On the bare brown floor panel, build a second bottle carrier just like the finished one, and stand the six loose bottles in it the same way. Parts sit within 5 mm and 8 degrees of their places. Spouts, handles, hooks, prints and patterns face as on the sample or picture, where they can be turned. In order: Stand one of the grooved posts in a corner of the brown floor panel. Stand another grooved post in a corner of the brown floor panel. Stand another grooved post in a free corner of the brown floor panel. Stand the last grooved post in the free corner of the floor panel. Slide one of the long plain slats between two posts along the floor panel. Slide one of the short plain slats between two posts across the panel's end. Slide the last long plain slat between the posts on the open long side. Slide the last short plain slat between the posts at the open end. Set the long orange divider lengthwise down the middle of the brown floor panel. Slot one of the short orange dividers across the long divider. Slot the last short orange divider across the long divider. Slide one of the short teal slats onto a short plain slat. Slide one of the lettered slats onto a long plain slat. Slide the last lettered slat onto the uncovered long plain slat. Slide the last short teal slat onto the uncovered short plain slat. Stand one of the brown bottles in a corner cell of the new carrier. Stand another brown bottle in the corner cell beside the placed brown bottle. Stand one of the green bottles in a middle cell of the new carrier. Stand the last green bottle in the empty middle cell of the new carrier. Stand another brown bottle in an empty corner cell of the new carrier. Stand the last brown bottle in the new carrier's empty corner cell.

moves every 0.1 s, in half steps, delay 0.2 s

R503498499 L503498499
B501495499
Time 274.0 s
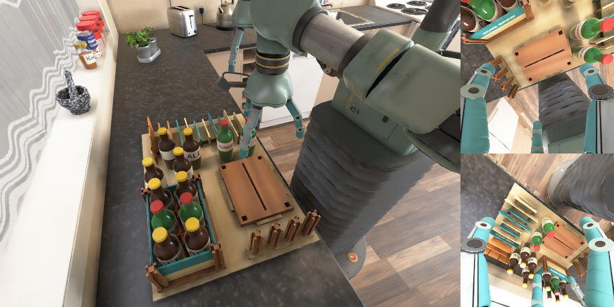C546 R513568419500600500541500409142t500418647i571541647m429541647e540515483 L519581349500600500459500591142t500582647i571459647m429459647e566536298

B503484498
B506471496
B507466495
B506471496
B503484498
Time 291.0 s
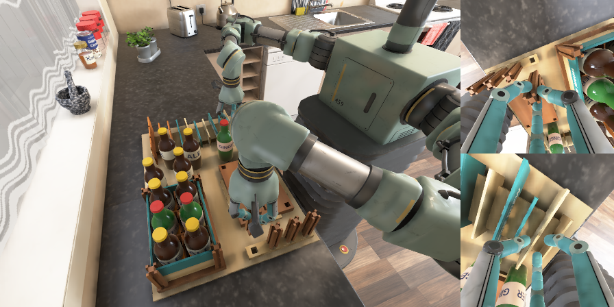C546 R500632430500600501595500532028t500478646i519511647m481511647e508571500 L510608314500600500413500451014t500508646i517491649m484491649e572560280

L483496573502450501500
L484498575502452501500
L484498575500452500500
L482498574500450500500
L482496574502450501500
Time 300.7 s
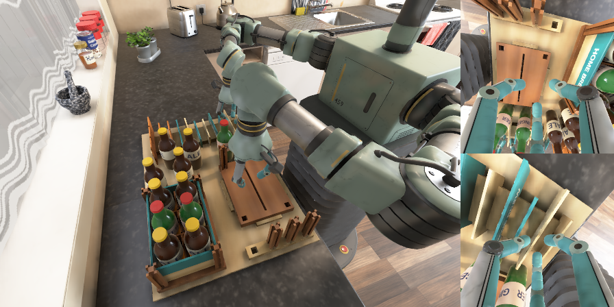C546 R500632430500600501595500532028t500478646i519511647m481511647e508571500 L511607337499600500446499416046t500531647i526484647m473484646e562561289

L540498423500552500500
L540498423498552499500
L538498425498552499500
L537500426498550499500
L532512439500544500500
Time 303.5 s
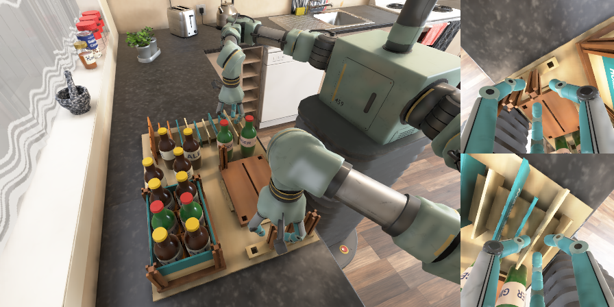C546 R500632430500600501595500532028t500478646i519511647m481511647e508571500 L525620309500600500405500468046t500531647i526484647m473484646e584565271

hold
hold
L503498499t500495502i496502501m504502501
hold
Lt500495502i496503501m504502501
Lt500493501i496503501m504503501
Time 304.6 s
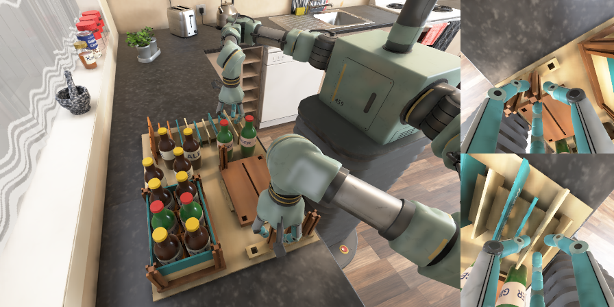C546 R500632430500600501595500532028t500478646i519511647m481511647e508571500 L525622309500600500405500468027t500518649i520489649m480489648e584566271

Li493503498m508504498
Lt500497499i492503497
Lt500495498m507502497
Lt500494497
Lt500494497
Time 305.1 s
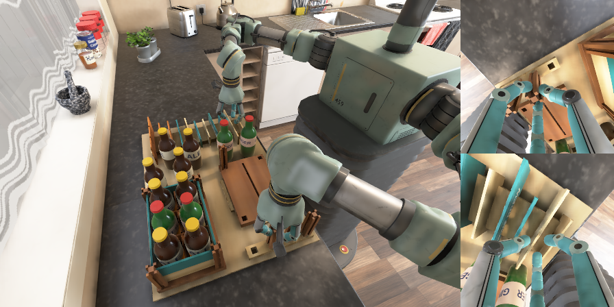C546 R500632430500600501595500532028t500478646i519511647m481511647e508571500 L525622309500600500405500468017t500511647i517491649m483491649e584566271

L502492501
L504478501
L503454503
L503426510
L502408529
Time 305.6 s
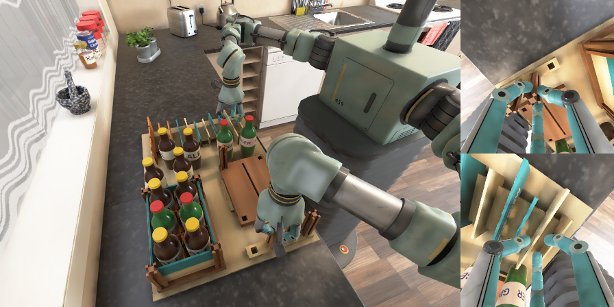C546 R500632430500600501595500532028t500478646i519511647m481511647e508571500 L525622309500600500405500468014t500508646i516492649m483491649e584566271

L500406560501502498500
L502422595
L502450623
L501476640501500498500
L500490648503500499500
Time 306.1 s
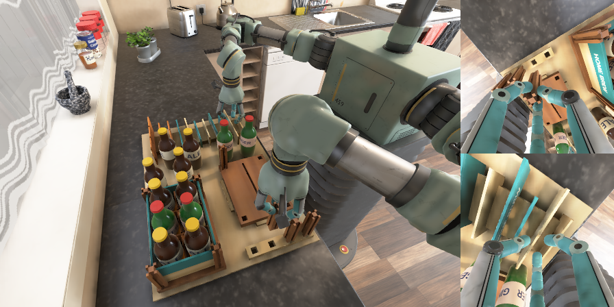C546 R500632430500600501595500532028t500478646i519511647m481511647e508571500 L524606317500600500405500468014t500508646i516492649m483491649e580556275

L500498650e407512580
L502498651503500499500
L502498651
L502498651503500499500
L500500648503500497500
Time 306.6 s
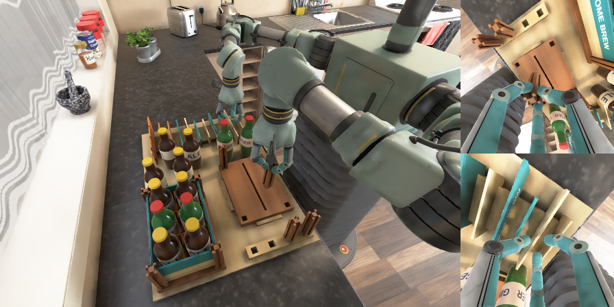C546 R500632430500600501595500532028t500478646i519511647m481511647e508571500 L524603343501600501405501469014t500508646i516492649m483491649e564555289

L501504646
L503520630
L502546606
L502562572
L503562537
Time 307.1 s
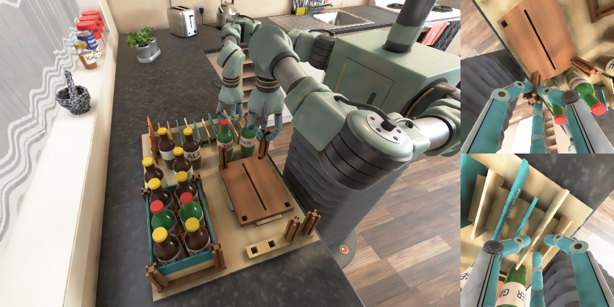C546 R500632430500600501595500532028t500478646i519511647m481511647e508571500 L523603373503600502405503469014t500508646i516492649m483491649e548556311

L503544514
L504524501
hold
hold
hold
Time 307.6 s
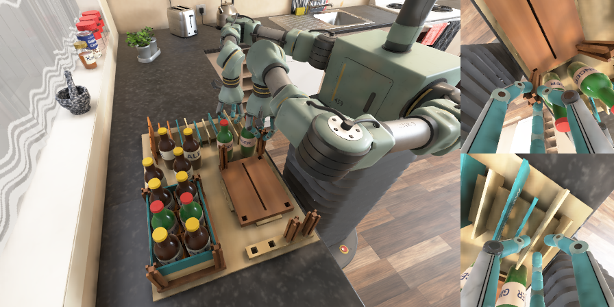C546 R500632430500600501595500532028t500478646i519511647m481511647e508571500 L523615385503600502405503469014t500508646i516492649m483491649e543564318

hold
hold
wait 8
L503506497499498497500
L503512497498498493500
L503520497
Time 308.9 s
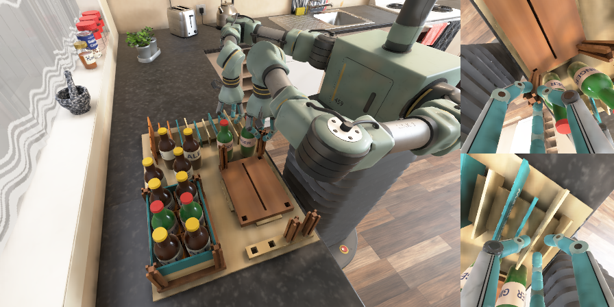C546 R500632430500600501595500532028t500478646i519511647m481511647e508571500 L523615386503600502405503469014t500508646i516492649m483491649e543564318

L503520499
L503514499
hold
hold
Lt500505499i505497500m495497500
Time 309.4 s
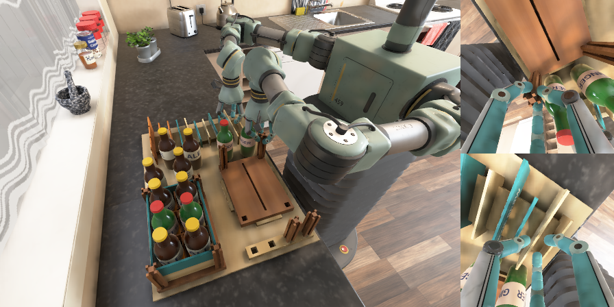C546 R500632430500600501595500532028t500478646i519511647m481511647e508571500 L523618385506600501406506468014t500508646i516492649m483491649e543566318

Li504498499m496498499
Lt500505499i504498499m496498499
Lt500507501i505497500m495497500
Lt500508502i505497500m495497500
hold
Li502498499m499498499
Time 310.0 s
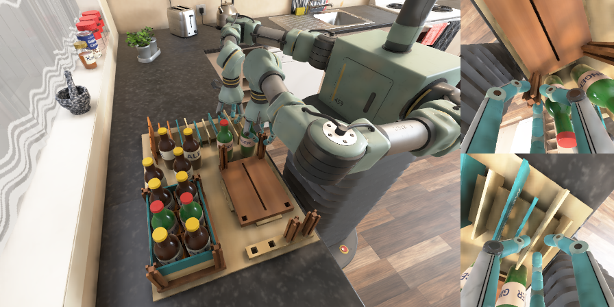C546 R500632430500600501595500532028t500478646i519511647m481511647e508571500 L523619385506600501406506468025t500514645i520489648m479489648e543566318

hold
Lt500501500
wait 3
L503474499t500496500i495503500m505503500e500488504
L504452500499500502500e502472505
L512446502499500508500t500495500i495503500m505503500e503470503
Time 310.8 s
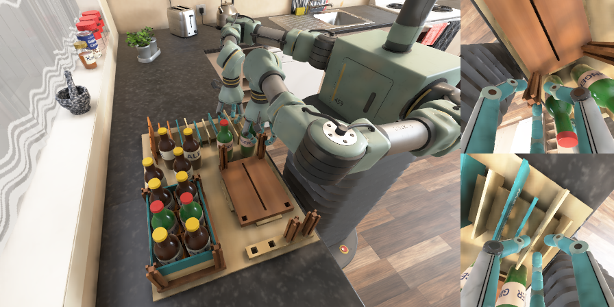C546 R500632430500600501595500532028t500478646i519511647m481511647e508571500 L523619385506600501406506468035t500521646i524486647m476486647e543566318

L519458505498500512500t500495500i495503499m505503499
L520476504498500512500t500496500i495503500m505503500
L514490501500500506500t500495500i495503500m505503500
Lt500495500i496502500m504503500
L503498499t500495500i495503500m505503500
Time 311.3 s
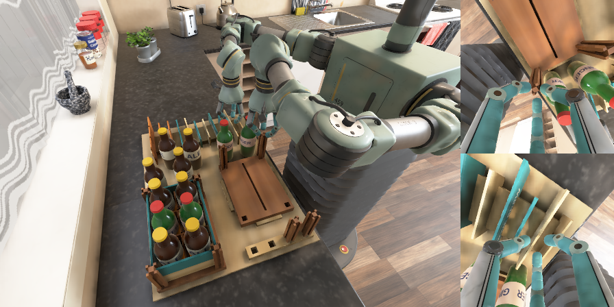C546 R500632430500600501595500532028t500478646i519511647m481511647e508571500 L525612386502600501405502468021t500514646i518490647m482490647e543562319

Lt500495500i495503500m505503500
L503498499t500495500i495503500m505503500
L504510500i495503500m505503500
L504522500i495503500m505503500
L503532499i494503499m506503499
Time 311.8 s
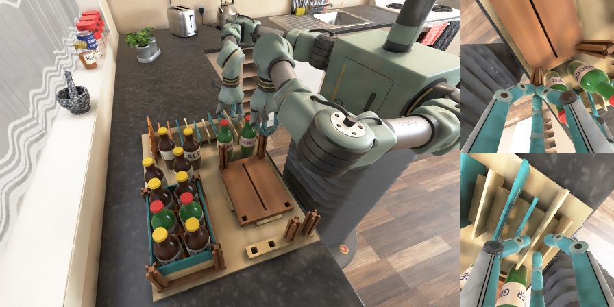C546 R500632430500600501595500532028t500478646i519511647m481511647e508571500 L526611386500600501405500468004t500506647i510494647m490494647e543562319

L503536499t500495498i495503497m505503497
L503540499t500492496i492505495m509505494
L503540499
L501534498
L501528496498500499500m508504496
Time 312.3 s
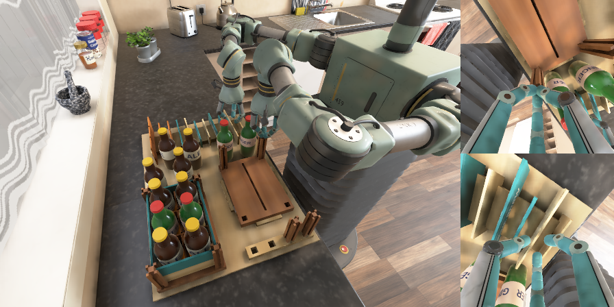C546 R500632430500600501595500532028t500478646i519511647m481511647e508571500 L526615386500600501405500468000t500505647i507496647m493496647e543565318

L501516496
L501504496
L503500499
hold
Lm508505496
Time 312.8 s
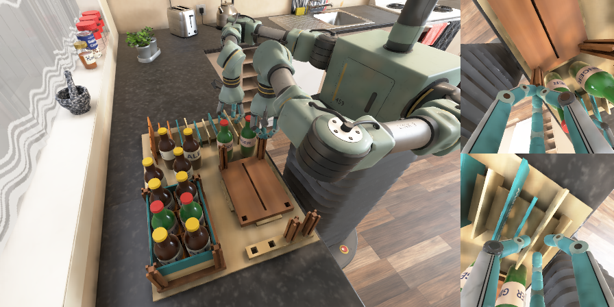C546 R500632430500600501595500532028t500478646i519511647m481511647e508571500 L526615386500600501405500468000t500505647i507496646m492496646e543564318

hold
hold
hold
L503488499t500496498i495503497m506503497
L503470497t500508500i505498499m496498499
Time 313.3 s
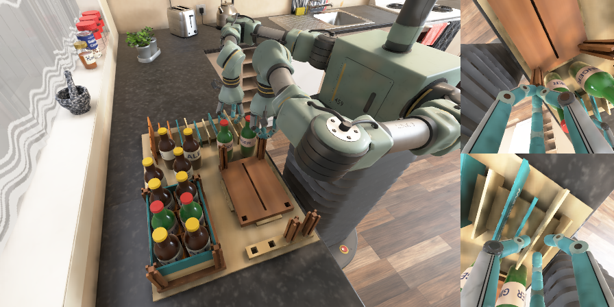C546 R500632430500600501595500532028t500478646i519511647m481511647e508571500 L526615386500600500405500468000t500505647i507496647m493496647e543564319

L504444491t500518500i516491500m484491500
L507426477t500521500i519489500m481489500
L511432449t500518500
L517452418
L520476388
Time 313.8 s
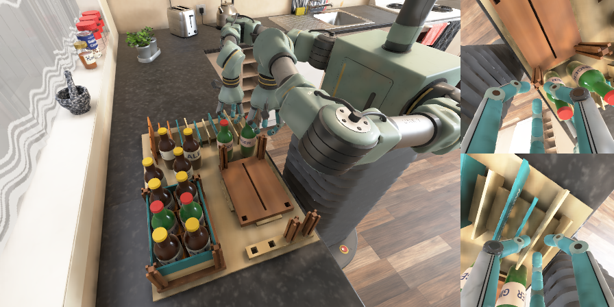C546 R500632430500600501595500532028t500478646i519511647m481511647e508571500 L526607384500600500405500468033t500524647i522487646m478487646e544559318

L523488369
L525496359e575504383
L525498357e582508388
L525498357
L525498357
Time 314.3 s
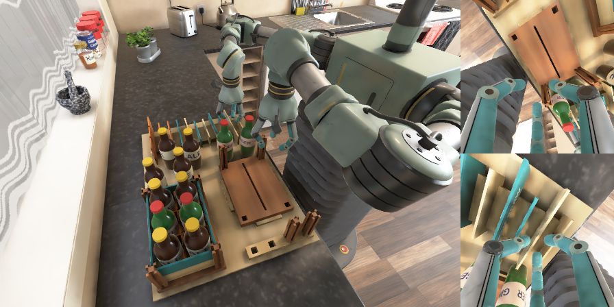C546 R500632430500600501595500532028t500478646i519511647m481511647e508571500 L529603364500600501405500468046t500531647i527484646m473484647e555555300

L525498357
L525500357
L525504359
L524512366
L519536389
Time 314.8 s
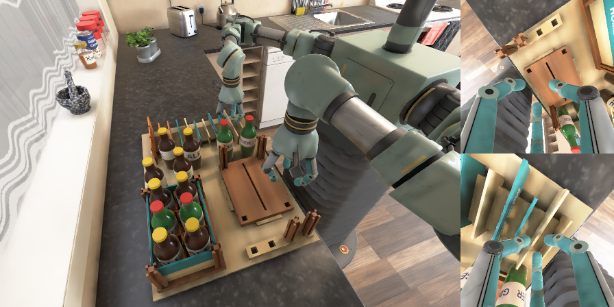C546 R500632430500600501595500532028t500478646i519511647m481511647e508571500 L533603335500600501405500468046t500531647i527484646m473484647e575556279

L515558416
L510564452
L505554476
L502532494
L503514499
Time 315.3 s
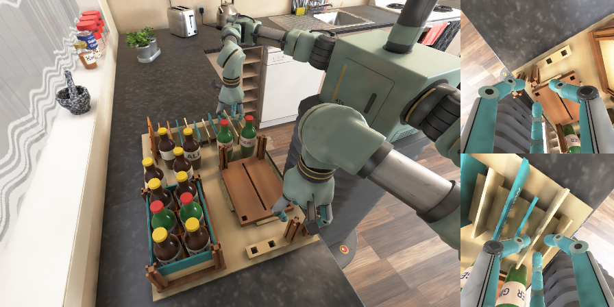C546 R500632430500600501595500532028t500478646i519511647m481511647e508571500 L537612313500600501405500468046t500531647i527484646m473484647e590561269

hold
hold
hold
hold
hold
hold
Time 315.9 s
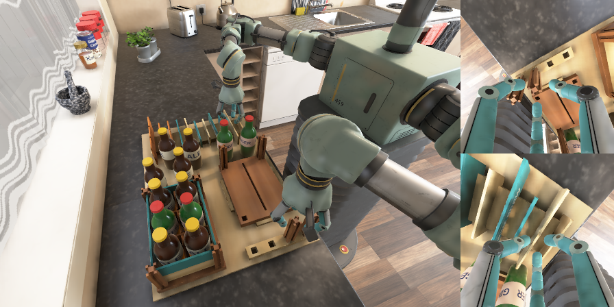C546 R500632430500600501595500532028t500478646i519511647m481511647e508571500 L537615313500600500405500468046t500531647i527484646m473484647e591563268

L501498503
hold
L501498503
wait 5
L504514501500502500500
L504528501
L504540501
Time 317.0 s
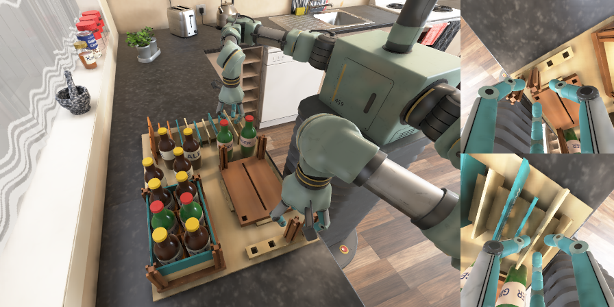C546 R500632430500600501595500532028t500478646i519511647m481511647e508571500 L537615313500600500405500468046t500531647i527484646m473484647e590563268

L502538501499502502500
L502526501
hold
hold
hold
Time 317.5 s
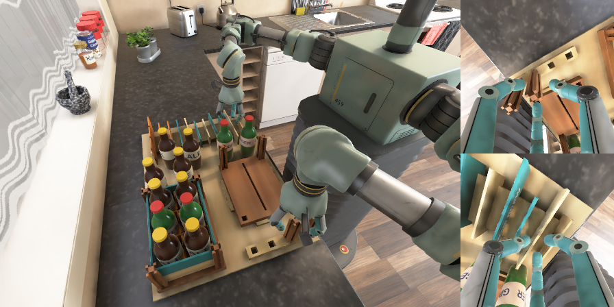C546 R500632430500600501595500532028t500478646i519511647m481511647e508571500 L537621313500600500405500469046t500531647i527484646m473484647e590567268

hold
Lt500495502i496502501m504503501
hold
L503498499t500495502i496503501
Lt500494501i496503501m504502501
Lt500492500i496503501m504502501
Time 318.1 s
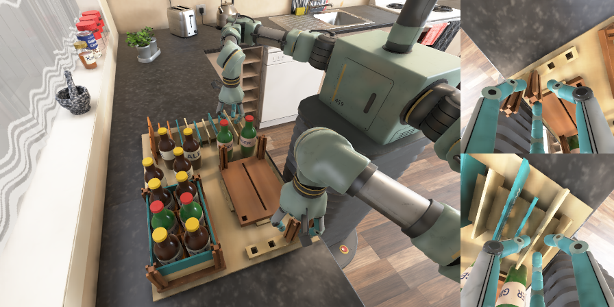C546 R500632430500600501595500532028t500478646i519511647m481511647e508571500 L537622313500600500405500469039t500526649i524486647m476486648e590567268

Lt500491499i496502501m504502501
L502498501t500490498i495503500m505503500
Lt500491498i494503499m506504499
Li493504498m507504498
Li493504498m507504498
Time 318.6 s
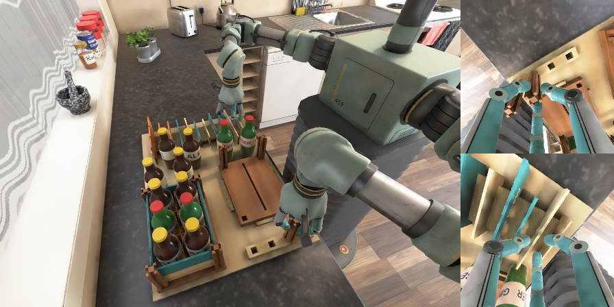C546 R500632430500600501595500532028t500478646i519511647m481511647e508571500 L537622313500600500405500469021t500514648i518490649m482490649e590567268

Lt500497498i493503498m507503498
Lt500496497
Lt500494496
Lt500493497
L502492501i494501498
L502480501
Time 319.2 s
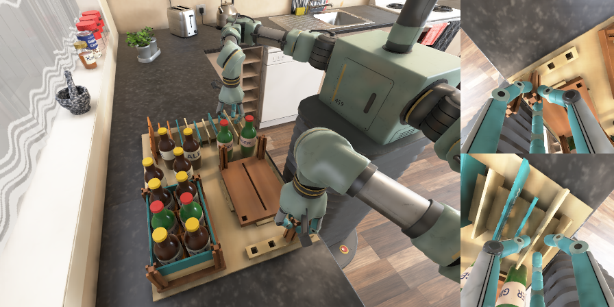C546 R500632430500600501595500532028t500478646i519511647m481511647e508571500 L537622313500600500405500469014t500509645i516491649m483492649e590567268

L502460501
L499436502
L486418508
L465410519501500498500
L436420531
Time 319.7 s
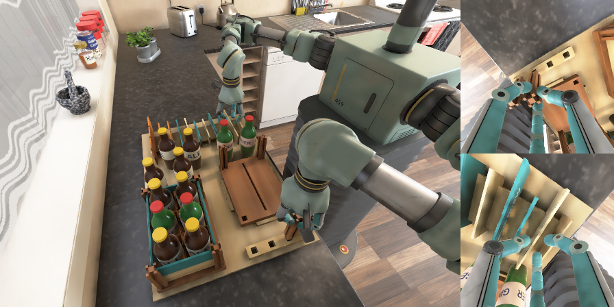C546 R500632430500600501595500532028t500478646i519511647m481511647e508571500 L536616313500600500405500469014t500507645i516490649m483491649e590565268

L408442544501500496500
L392470552503498497500
L387494555503498497500
L399520549
L423548539501500498500
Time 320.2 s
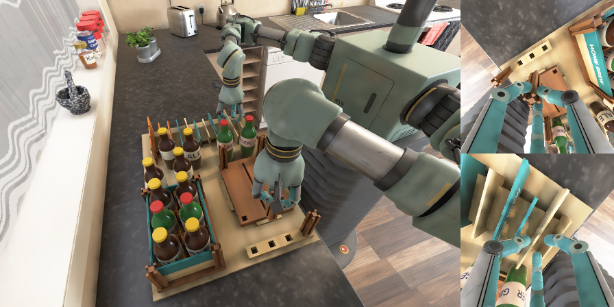C546 R500632430500600501595500532028t500478646i519511647m481511647e508571500 L521603320502600501405502469014t500507645i516490649m483491649e578555277

L450562524
L476560512
L492540503
L502520501
hold
